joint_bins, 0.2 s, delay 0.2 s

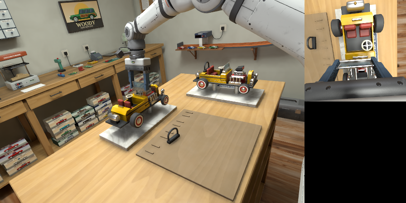R joints 12 53 56 10 74 -104, 749 -101 181, -1 17 -98, 100 -1 -1, 76. Torso joints 543. Camera 213 403 451, 62 -66 -43, -77 -62 -15

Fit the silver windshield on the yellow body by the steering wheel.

128 129 126 128 129 128 153 128
